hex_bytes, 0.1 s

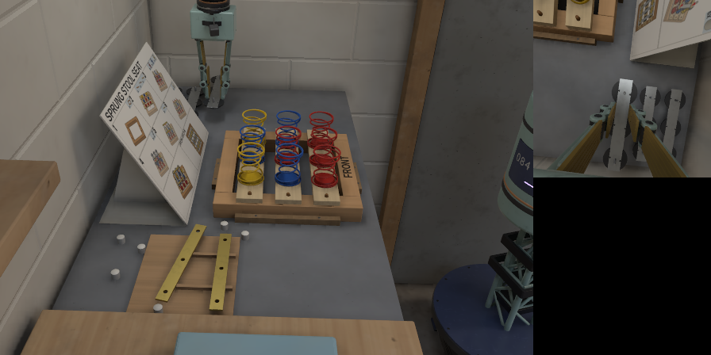R -137 646 1454, -1 100 0, -100 -1 4, 31. Base. Camera 1575, 1 55 84, 100 -2 0

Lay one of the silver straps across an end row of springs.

8CA7997578057FB8EDFF8800800800
